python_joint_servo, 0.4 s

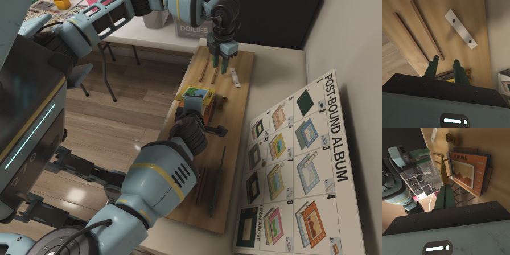R joints 124 -2 -102 74 -32 26 34, 486 261 935, -13 89 -43, -1 -44 -90, 1. L joints 140 65 -109 83 -82 90 -114, 537 482 903, -2 0 -100, 76 -65 -1, 36. Torso joints 340. Camera 589 -180 1436, -15 56 -81, 98 21 -4
right.servo_j([2.167, -0.039, -1.777, 1.288, -0.554, 0.462, 0.600])
right.gripper.move(0.001)
left.servo_j([2.437, 1.132, -1.896, 1.445, -1.432, 1.563, -1.984])
left.gripper.move(0.036)
torso.move(0.340)

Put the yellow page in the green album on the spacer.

right.servo_j([2.143, -0.041, -1.781, 1.282, -0.561, 0.456, 0.584])
right.gripper.move(0.000)
left.servo_j([2.393, 1.052, -1.879, 1.269, -1.419, 1.552, -1.628])
